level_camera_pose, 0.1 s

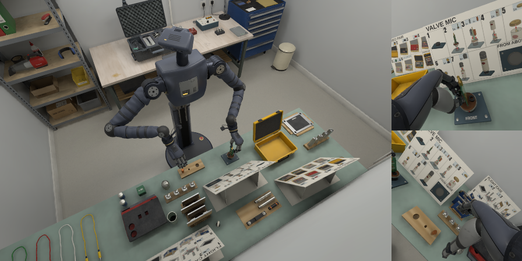R -130 1114 561, 0 100 1, 66 0 -75, 96, tips 15 -12 123, 21 106 124, 4 106 125, -13 107 122, -28 104 102. L 240 1256 689, -19 92 -34, -66 14 74, 11, tips 16 -34 124, 24 -60 126, 5 -59 125, -10 -43 56, -22 -41 51. Base. Camera 2153, -2 82 57, 100 3 0
R467779390500600501566500425096t500500500i500500500m500500500r500500500l500500500 L560814422481592466434514574011t500500500i500500500m500500500r500500500l500500500 B500500500

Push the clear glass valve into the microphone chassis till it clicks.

L560814422481592466434514574000t500498499
